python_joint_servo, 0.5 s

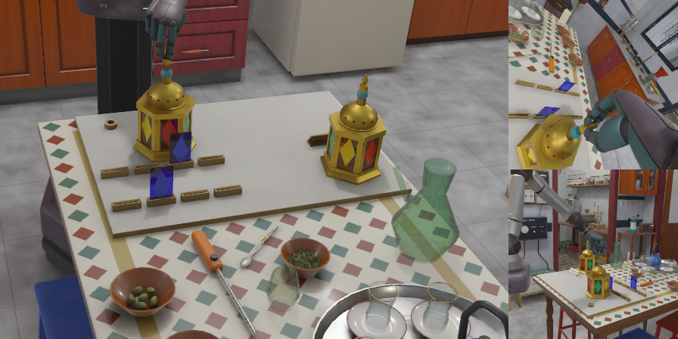R joints -58 24 -35 110 -46 27 80, 533 153 261, 9 -12 -99, 96 -25 12, 4, tips 15 35 124, 24 53 125, 6 55 125, -10 43 56, -22 42 51. Torso joints 685. Camera 2153 218 1039, -83 8 -55, 4 100 8
arm.servo_j([-1.011, 0.414, -0.602, 1.914, -0.802, 0.478, 1.389])
arm.gripper.move(0.004)
arm.move_thumb(0.015, 0.035, 0.124)
arm.move_index(0.024, 0.053, 0.125)
arm.move_middle(0.006, 0.055, 0.125)
arm.move_ring(-0.010, 0.043, 0.056)
arm.move_little(-0.022, 0.042, 0.051)
torso.move(0.685)

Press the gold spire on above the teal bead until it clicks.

arm.servo_j([-1.025, 0.454, -0.618, 1.920, -0.822, 0.451, 1.431])
arm.gripper.move(0.000)
arm.move_thumb(0.016, 0.045, 0.120)
arm.move_index(0.022, 0.048, 0.123)
arm.move_middle(0.006, 0.048, 0.122)
arm.move_little(-0.021, 0.041, 0.051)
